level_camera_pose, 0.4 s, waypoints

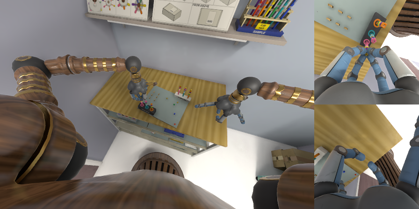R 402 629 317, 0 100 0, -40 0 -92, 18, tips 0 -19 163, 146 0 157, 0 19 163, -146 0 158. L -122 621 460, -1 100 1, 70 1 -71, 8, tips 0 14 178, 14 0 178, 0 -14 178, -14 1 178. Base. Camera 1619, 0 84 54, 100 0 0
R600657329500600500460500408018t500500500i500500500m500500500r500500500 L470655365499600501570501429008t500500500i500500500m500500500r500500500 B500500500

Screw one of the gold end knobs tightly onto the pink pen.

R601657329500600500460500408018r501500501 L469655365500600500503500400000t500496498i492500496m500508496r508499496
